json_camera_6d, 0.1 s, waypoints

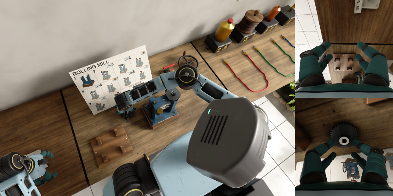R -130 64 926, -8 21 97, -97 21 -12, 40, tips 19 -28 131, 19 28 131, -19 28 131, -19 -28 131. L -412 288 639, -3 40 91, -44 -83 35, 61, tips 19 39 131, 19 -39 131, -19 -39 131, -19 39 131. Base. Camera 915, 4 -40 -91
{"right": {"position": [-0.130, 0.064, 0.926], "rotation": [0.228, 0.955, -0.188, -0.970, 0.207, -0.125], "gripper": 0.040, "thumb": [0.019, -0.028, 0.131], "index": [0.019, 0.028, 0.131], "middle": [-0.019, 0.028, 0.131], "ring": [-0.019, -0.028, 0.131]}, "left": {"position": [-0.412, 0.288, 0.639], "rotation": [-0.895, 0.395, -0.206, -0.444, -0.826, 0.348], "gripper": 0.061, "thumb": [0.019, 0.039, 0.131], "index": [0.019, -0.039, 0.131], "middle": [-0.019, -0.039, 0.131], "ring": [-0.019, 0.039, 0.131]}, "base": [0.000, 0.000, 0.000]}

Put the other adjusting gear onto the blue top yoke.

{"right": {"position": [-0.131, 0.069, 0.937], "rotation": [0.221, 0.957, -0.186, -0.972, 0.199, -0.126], "gripper": 0.039, "thumb": [0.019, -0.028, 0.131], "index": [0.019, 0.027, 0.132], "middle": [-0.019, 0.029, 0.132], "ring": [-0.019, -0.028, 0.131]}, "left": {"position": [-0.411, 0.288, 0.639], "rotation": [-0.897, 0.391, -0.205, -0.440, -0.827, 0.349], "gripper": 0.062, "thumb": [0.019, 0.039, 0.131], "index": [0.019, -0.039, 0.131], "middle": [-0.019, -0.038, 0.130], "ring": [-0.019, 0.039, 0.131]}, "base": [0.000, 0.000, -0.001]}
